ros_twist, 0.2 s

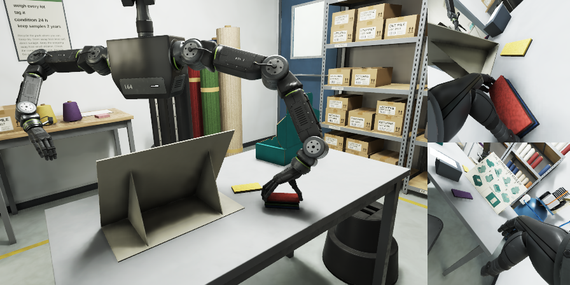R 324 -320 962, 6 12 -99, 42 90 14, 73, tips 13 -3 105, 17 82 106, 3 82 105, -10 82 102, -23 82 89. L 253 546 827, 14 0 -99, -6 100 -1, 81, tips 13 20 98, 18 -99 98, 3 -99 100, -11 -94 100, -23 -91 84. Base. Camera 1096 575 1281, -92 -28 -29, -28 96 -5

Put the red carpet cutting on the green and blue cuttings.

right_twist: {linear: {x: 0.000, y: 0.000, z: 0.000}, angular: {x: 0.00, y: 0.00, z: 0.00}}
right_gripper: {position: 0.073}
right_thumb: {thumb_x: 0.000, thumb_y: 0.000, thumb_z: 0.000}
right_index: {index_x: 0.000, index_y: 0.000, index_z: 0.000}
right_middle: {middle_x: 0.000, middle_y: 0.000, middle_z: 0.000}
right_ring: {ring_x: 0.000, ring_y: 0.000, ring_z: 0.000}
right_little: {little_x: 0.000, little_y: 0.000, little_z: 0.000}
left_twist: {linear: {x: 0.003, y: -0.001, z: 0.001}, angular: {x: 0.02, y: 0.01, z: -0.02}}
left_gripper: {position: 0.081}
left_thumb: {thumb_x: 0.000, thumb_y: 0.000, thumb_z: 0.000}
left_index: {index_x: 0.000, index_y: 0.000, index_z: 0.000}
left_middle: {middle_x: 0.000, middle_y: 0.000, middle_z: 0.000}
left_ring: {ring_x: 0.000, ring_y: 0.000, ring_z: 0.000}
left_little: {little_x: 0.000, little_y: 0.000, little_z: 0.000}
cmd_vel: {linear: {x: 0.000, y: 0.000}, angular: {z: 0.00}}
